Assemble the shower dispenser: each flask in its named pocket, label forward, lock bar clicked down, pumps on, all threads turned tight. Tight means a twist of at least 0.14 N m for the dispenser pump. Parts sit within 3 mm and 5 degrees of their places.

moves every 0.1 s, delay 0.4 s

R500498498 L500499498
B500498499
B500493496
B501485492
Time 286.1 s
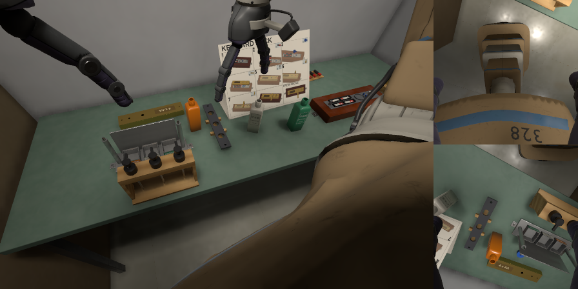C552 R515564345500600500427500431126t500426646i500574647e567485327 L460536283500600500573500569126t500575646i500426647e452474220 E457551

B502478488
B502470485
B502463481
B502457477
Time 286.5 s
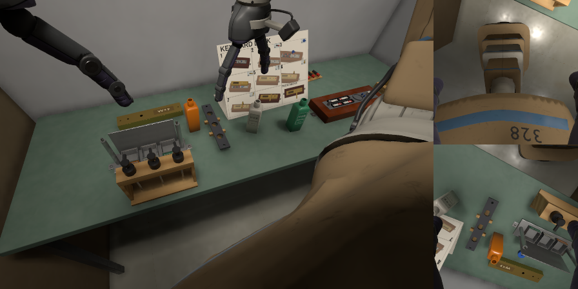C552 R515564345500600500427500431126t500426646i500574647e567485328 L460536284500600500573500569126t500575646i500426647e452474220 E457551

B502452474
B502446472
B502440469
B502438467
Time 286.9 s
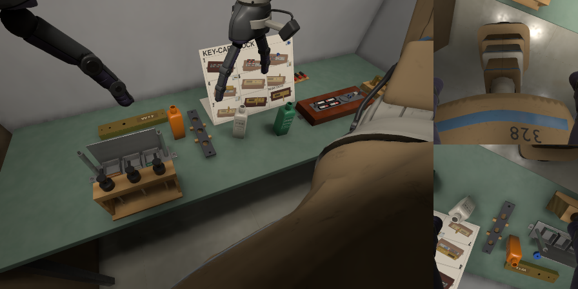C552 R515564345500600500427500431126t500426646i500574647e566485327 L460537284500600500573500569126t500575646i500426647e451475218 E457551

B502434465
R500499498 B503432464
B503432464
B502431463
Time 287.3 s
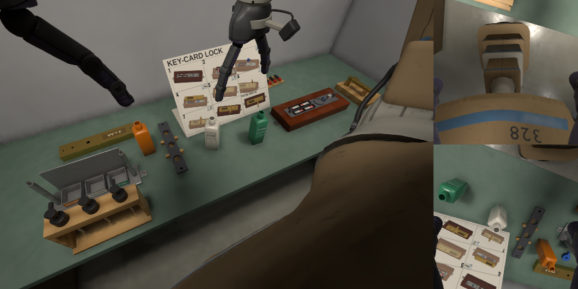C552 R515564345500600500427500431126t500426646i500574647e565485326 L460536284500600500573500569126t500575646i500426647e450474217 E457551

B502433465
B502432465
B502436466
B502440468
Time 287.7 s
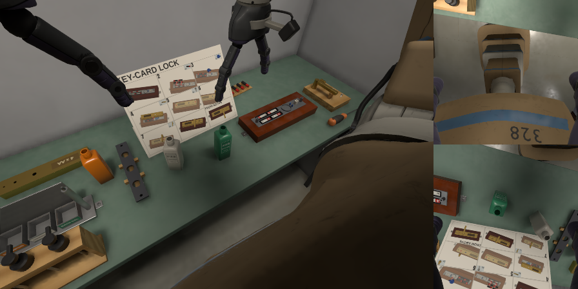C552 R515564345500600500427500431126t500426646i500574647e564485325 L460536283500600500573500569126t500575646i500426647e450474216 E457551

B503444471
B503448473
B502455476
B501461479
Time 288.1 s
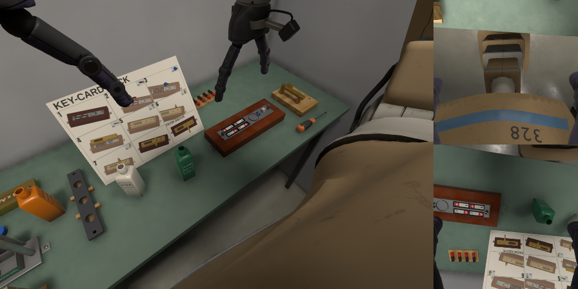C552 R515564345500600500427500431126t500426646i500574647e564485325 L460536283500600500573501569126t500575646i500426647e449474216 E457551

B501466482
B501474486
B501481490
B501489494
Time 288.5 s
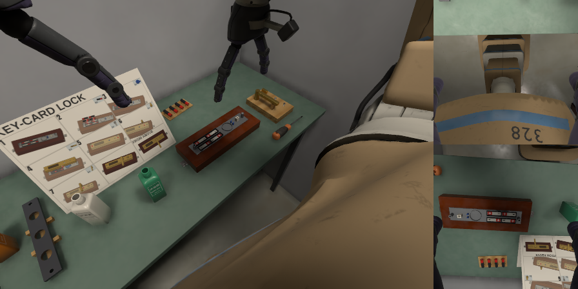C552 R515564344500600500427500431126t500426646i500574647e564485325 L459536283500600500573501569126t500575646i500426647e450474217 E457551

hold
hold
hold
hold
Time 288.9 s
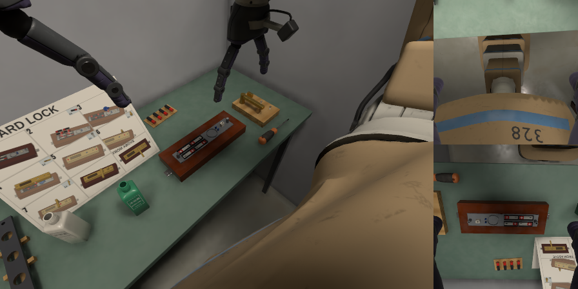C552 R514564344500600500427500431126t500426646i500574647e565485326 L459536283500600500573501569126t500575646i500426647e450474218 E457551

hold
hold
hold
hold
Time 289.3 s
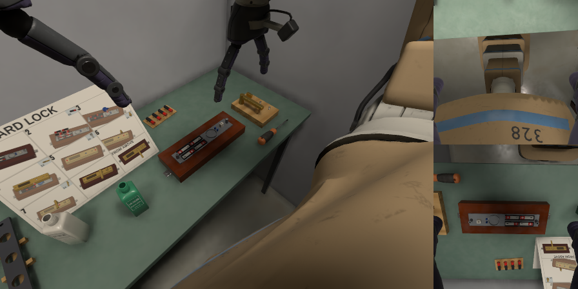C552 R515564345500600500427500431126t500426646i500574647e567485328 L459536283500600500573500569126t500575646i500426647e452474220 E457551

hold
hold
L496512502499489499500t500497500i500504500
L491526508498477497500t500488500i500512500
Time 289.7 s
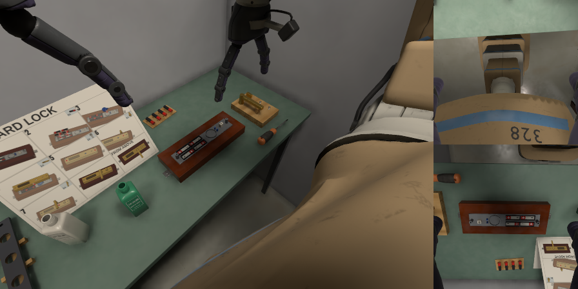C552 R515564345500600500427500431126t500426646i500574647e567485327 L460536283500600500573500569126t500575646i500426647e452474220 E457551

L485542513497465495500t500488500i500512500
L481550516498458494500t500490500i500511500
L479555516498454494500t500493500i500511500
L480556516499452494500t500495500i500511500
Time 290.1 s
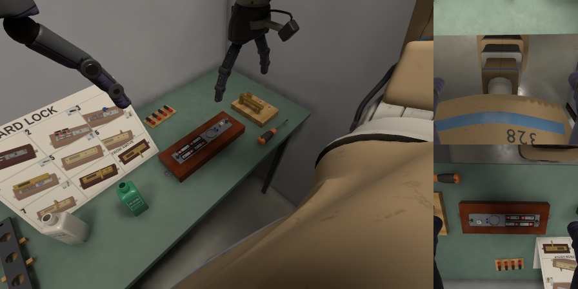C552 R515564345500600500427500431126t500426646i500574647e567485328 L458540285501600499565500576126t500572646i500429647e451475221 E457551

L480556516501451494500t500495500i500511500
L480557516502451493500t500494500i500511500
L480558516503450493500t500493500i500511500
L481556516504452494500t500492500i500511500
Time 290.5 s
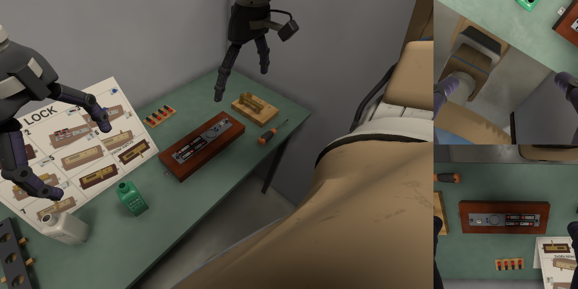C552 R515564345500600500427500431126t500426646i500574647e567485327 L451561292511599498511501599097t500558646i500444647e436485232 E457551

L482554516506453495500t500492500i500512500
L483551515506456496500t500492500i500512500
L487539511505465498500t500492500i500505500
L491526507504476499500t500492500i500505500
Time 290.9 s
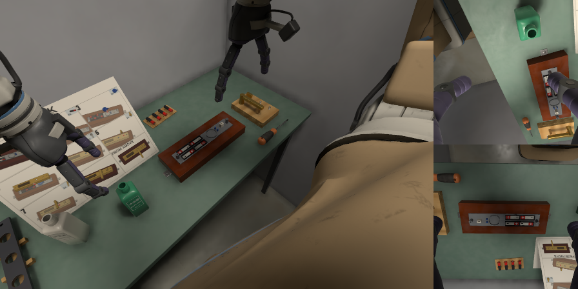C552 R515564345500600500427500431126t500426646i500574647e568485327 L443585299518598510445501583077t500551646i500458647e416504239 E457551

L496512503503487500500t500489500
L498503500t500496499i500508498
L500499499t500481495i500530489
Lt500494499i500507499
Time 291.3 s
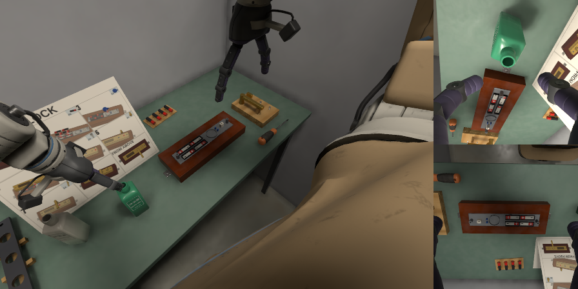C552 R515564345500600500427500431126t500426646i500574647e568485327 L437604305512596525409501541055t500540646i500468647e407521240 E457551

L500500499t500499501i500491502
L503510500
L506520502i500490502
L506525504
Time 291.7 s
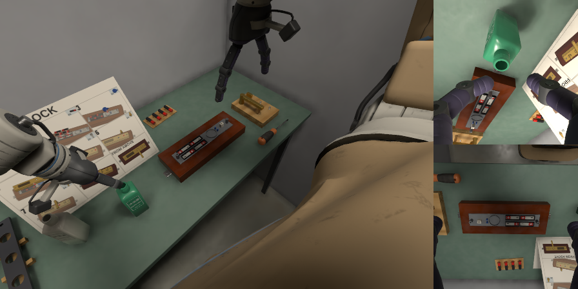C552 R515564345500600500427500431126t500426646i500574647e568485327 L436607306510596528406500534022t500525644i500486642e406524240 E457551

L505523504
L503520504e509511507
L502516503
L501509501
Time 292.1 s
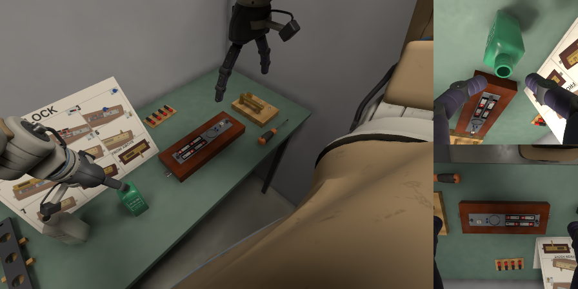C552 R515564345500600500427500431126t500426646i500574647e568485327 L438612308510596528406500535040t500529646i500472646e407527242 E457551

hold
L500499498
hold
hold
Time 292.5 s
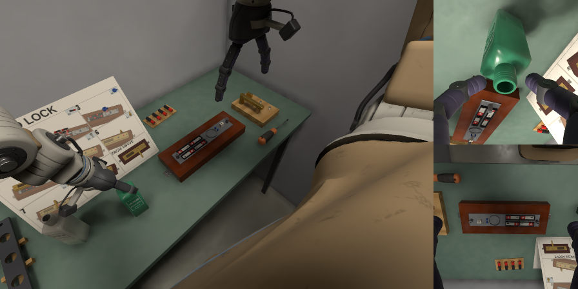C552 R515564345500600500427500431126t500426646i500574647e568485327 L439621310510596527406500535040t500529646i500472646e410532244 E457551

hold
L500498498
L500497497
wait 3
E506500
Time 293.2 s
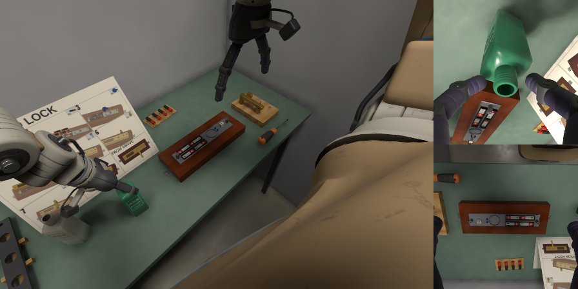C552 R515564345500600500427500431126t500426646i500574647e568485327 L439621310510596528406500535040t500529646i500472646e410533244 E457551

E528498
E560497
E595495
E619493
E629493
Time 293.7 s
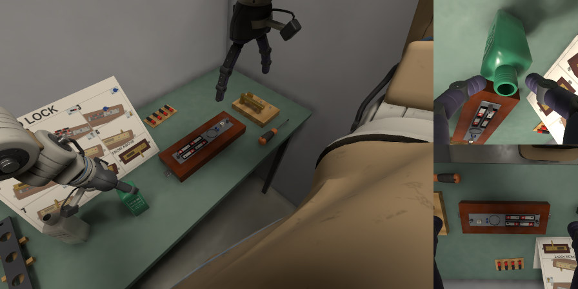C552 R517564344500600500426500432126t500426646i500574647e569485326 L440620310510596528407500536040t500529646i500472646e410532245 E457551

E621493
E596495
E560497
hold
